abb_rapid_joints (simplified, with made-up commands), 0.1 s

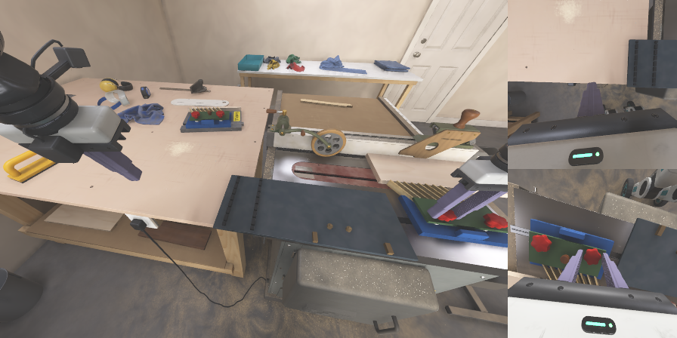R joints 52 84 -46 97 86 -96 -166, 394 -509 980, 0 0 -100, 4 100 0, 47. L joints 98 64 -69 127 93 -102 63, 408 260 1114, 31 0 -95, 0 -100 0, 0. Torso joints 401. Base. Head 0 44. Camera 152 0 1374, 72 0 -69, 0 -100 0
T_ROB_R: MoveAbsJ [51.6,83.5,-45.6,96.8,86.5,-96.5,-166.1], v10, fine, tool0;
T_ROB_R: g_MoveTo 47.4;
T_ROB_L: MoveAbsJ [97.6,63.9,-69.4,126.7,93.1,-101.6,62.6], v10, fine, tool0;
T_ROB_L: g_MoveTo 0.0;
Set_torso [401.3];
Set_base [0.0,0.0,0.0];
Set_head [0.0,44.0];

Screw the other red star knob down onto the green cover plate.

T_ROB_R: MoveAbsJ [51.3,83.4,-45.3,96.7,86.4,-96.6,-155.8], v20, fine, tool0;
T_ROB_R: g_MoveTo 7.4;
T_ROB_L: g_MoveTo 0.4;
Set_base [-0.1,0.0,0.0];
Set_head [0.1,43.9];
